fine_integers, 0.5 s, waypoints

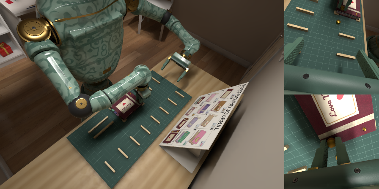R 396 13 49, -1 3 -100, -98 18 1, 17. L 428 248 107, -3 -82 -57, -100 0 6, 110. Base. Camera 693 -396 780, -34 49 -80, 74 66 9
39617,1342,4933,-20075,24008,431,1700,42790,24828,10744,16579,-15962,7957,11000,0,0,0

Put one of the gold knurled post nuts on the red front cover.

39731,1254,4794,-17273,26170,431,2799,42817,24801,10743,16582,-15962,7953,11000,3,-5,-2
